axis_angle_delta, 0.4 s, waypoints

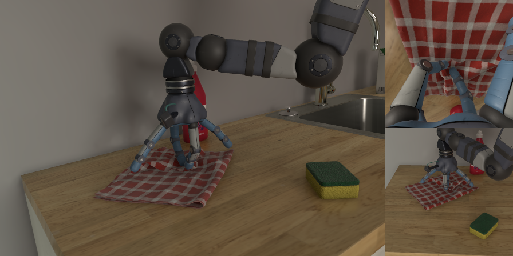R 258 -260 24, 1 0 -100, -9 -100 0, 8, tips 0 -12 146, 115 0 129, 0 12 147, -114 0 129. Base. Camera 619 301 276, -55 -80 -26, -81 58 -7

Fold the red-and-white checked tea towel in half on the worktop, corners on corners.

position: -0.1 -0.6 0.9; rotation: -0.78 0.63 0.00 0.5; gripper: 0.7; thumb: 0.0 0.0 0.0; index: -0.1 0.0 0.0; middle: 0.0 0.0 -0.1; ring: 0.0 0.0 0.0
base: 0.0 0.0 0.0
